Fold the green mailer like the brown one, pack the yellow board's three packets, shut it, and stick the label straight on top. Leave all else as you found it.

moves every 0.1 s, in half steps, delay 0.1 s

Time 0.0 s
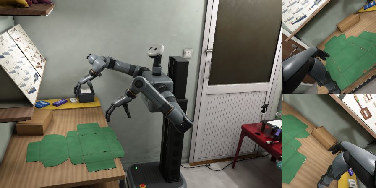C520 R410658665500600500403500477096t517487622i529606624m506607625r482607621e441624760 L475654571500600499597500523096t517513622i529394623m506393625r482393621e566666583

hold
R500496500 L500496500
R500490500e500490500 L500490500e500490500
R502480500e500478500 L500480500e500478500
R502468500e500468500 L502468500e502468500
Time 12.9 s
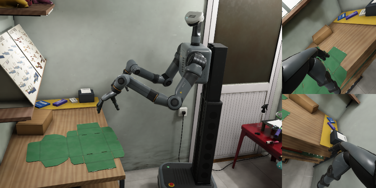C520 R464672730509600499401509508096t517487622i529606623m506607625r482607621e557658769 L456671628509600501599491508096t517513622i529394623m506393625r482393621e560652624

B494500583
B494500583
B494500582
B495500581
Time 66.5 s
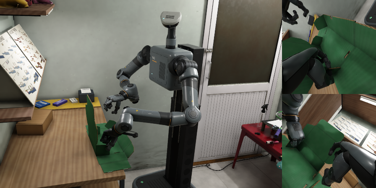C520 R456669621459584465436446445028t517516608i527577609m506544575r487540567e470641739 L459696555457586472539489409000t518471609i524456604m506455563r486457556e572647564

R503488558509518484500
R519492555511526485500
R529494554511530485500
R533496550511532485500
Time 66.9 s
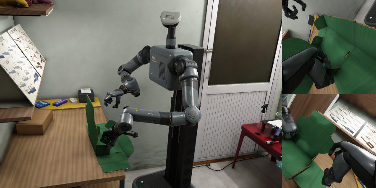C520 R456667635465590476424457451028t517516608i527577609m506544575r487540567e472637748 L459696555457586472539489409000t518471609i524456605m506455563r486457556e572646564

R524498533509522490500
R511500513504510496500
hold
hold
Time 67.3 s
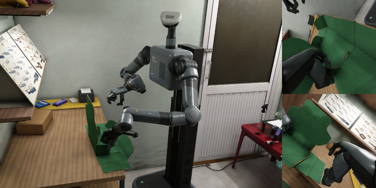C520 R461666643469594486414466461028t517516608i527577609m506544575r487540567e476642747 L459696555457586472539489409000t518471609i524456604m506455563r486457556e572646564

hold
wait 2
R502498500
hold
hold
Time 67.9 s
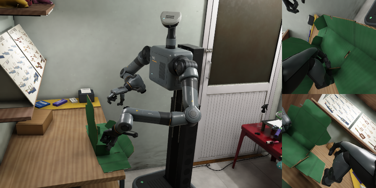C520 R462666643469594486414466462028t517516608i527577609m506544575r487540567e476642746 L459696555457586472539489409000t518471609i524456605m506455563r486457556e572646564

hold
R480538507500504500500e501490514
R459578514500508502500e507490522
R453596519498510502500e511494521
R453594519498508502500e509500513
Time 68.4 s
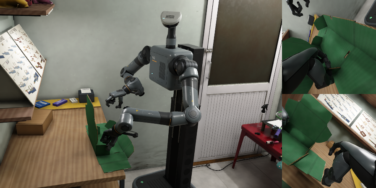C520 R457674644468594487413465464028t517516608i527577609m506544575r487540567e477641749 L459696555457586472539489409000t518471609i524456604m506455563r486457556e572646564

R455594517500508502500e510504505
R461594514500508500500e510510497
R475588509e511514491
R488580505500502500500e509518488
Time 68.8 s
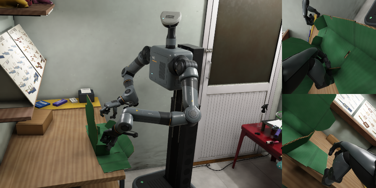C520 R448695648466593489412464470028t517516608i527577609m506544575r487540567e479642750 L459696555457586472539489409000t518471609i524456604m506455563r486457556e572646564

R496558502e507514488
R500536500
R502518498
hold
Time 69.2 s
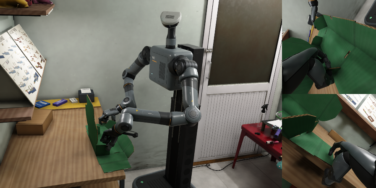C520 R447708649466593489411464471028t517516608i527577609m506544575r487540567e481645747 L459696555457586472539489409000t518471609i524456604m506455563r486457556e572646564

hold
hold
R510504501
R522504501
R530504502
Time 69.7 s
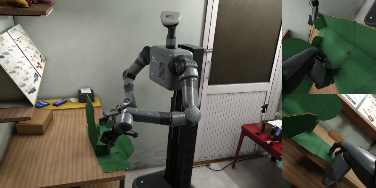C520 R447708649466593488411464471029t517516608i527578609m506544575r487540567e481645747 L459696555457586472539489409000t518471609i524456604m506455563r486457556e572646564

R530504502i500498500
R530502502
R526502502
R516502499i500497500 Lt502488495i499515485
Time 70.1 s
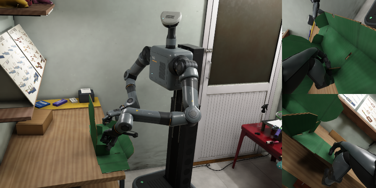C520 R453708649466593488411464471029t517516608i527578609m506544575r487540567e484646748 L459696555457586472539489409000t518471609i524456604m506455563r486457556e572646564

hold
R502504500
hold
R502502500500500502500i500498501
R502496500497506512500
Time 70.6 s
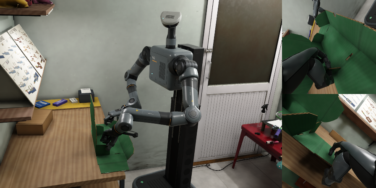C520 R455708649466593488411464471028t517516608i527577609m506544575r487540567e485647748 L459696555457586472539489409000t518471609i524456605m506455563r486457556e572646564

R502492500495508522500e507512486
R500490500492500528500e500506492
R494494500490490527500i500501500e494496500
R482500497493484518500
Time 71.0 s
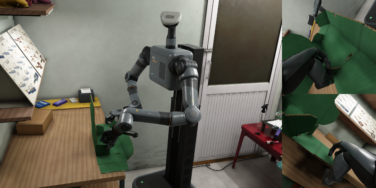C520 R455707649453587486417451475027t517516608i527575610m506544575r487540567e486649746 L459696555457586472539489409000t518471609i524456605m506455563r486457556e572646564

R468498492498480508500
R469484490500478504500
R477466491500480500500
R489448489500484500500
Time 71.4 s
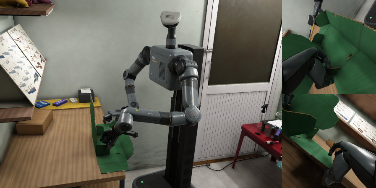C520 R450705647448582476426442466028t517516608i527576610m506544575r487540567e481644749 L459696555457586472539489409000t518471609i524456605m506455563r486457556e572646564

R497438488500486500500e477464519
R503434482500486500500e475466515
R505440478500488500500e481474509
R505462484500492500500
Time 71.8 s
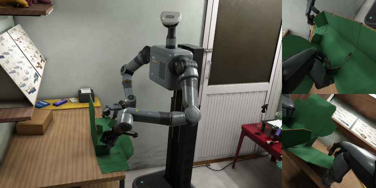C520 R449693644451582470430443457028t517516608i527576610m506544575r487540567e476637753 L459696555457586472539489409000t518471609i524456605m506455563r486457556e572646564

hold
hold
Ri500501499 L500504500
R498496498
R499476482500492500500
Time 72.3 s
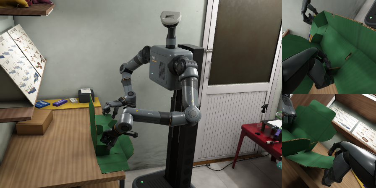C520 R450688642452582469432443455028t517516608i527576609m506544575r487540567e475635753 L459696555457586472539489409000t518471609i524456605m506455563r486457556e572646564

R500454464500484500500
R503448454500482500500
R509454450500486500500t500500499e475494479
R515458445500490500500e476506467
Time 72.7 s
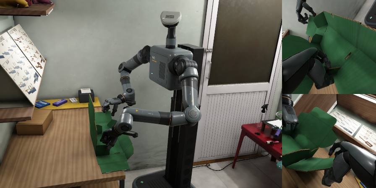C520 R450680636455582464436442449028t517516608i527577609m506544575r487540567e472633752 L459696555457586472539489409000t518471609i524456605m506455563r486457556e572646564

R517462441500492498500e480516457
R520470437e487526449
R518476435t502501499e490530439
R520484433t502501499e494532434
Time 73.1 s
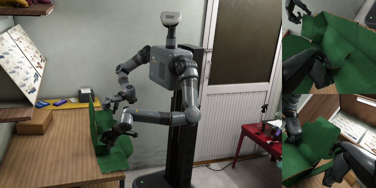C520 R454672624457582462439443445029t516515608i527577609m506544575r487540567e468636743 L459696555457586472539489409000t518471609i524456605m506455563r486457556e572646564

R517488441t502500500e496528440
R508494474e498510474
R495496516502500498500
R485496553504502494500
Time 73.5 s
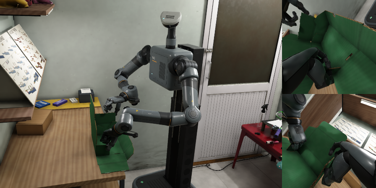C520 R457669613458582462439443445028t518516607i527577609m506544575r487540567e467641732 L459696555457586472539489409000t518471609i524456605m506455563r486457556e572646564

R480494575507504490500
R482490575509508488500e500460564
R490488566509514486500e499466546
R505490556511520487500t499500500
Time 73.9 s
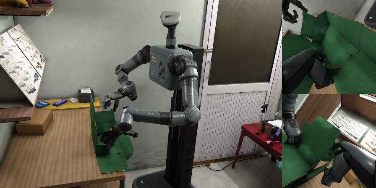C520 R454668627462586467434450444028t518516607i527577609m506544575r487540567e467634744 L459696555457586472539489409000t518471609i524456605m506455563r486457556e572646564

R521492553511526487500
R531494554511530485500
R531496548511530485500
R520498529507520490500
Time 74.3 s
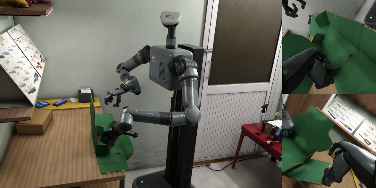C520 R457666639467592480420461454028t517516607i527577609m506544575r487540567e470634748 L459696555457586472539489409000t518471609i524456605m506455563r486457556e572646564

hold
hold
hold
hold
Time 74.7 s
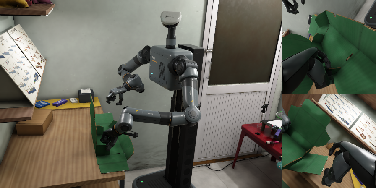C520 R460666643469594485415466460028t517516607i527577609m506544575r487540567e472636748 L459696555457586472539489409000t518471609i524456605m506455563r486457556e572646564

Rt500496505i501507504m500501505r500500501
Rt499483512i502524506m500513523r500502515
Rt499468511i503537503m500547539r499526541
Rt499457500i504542496m500578529r495562545
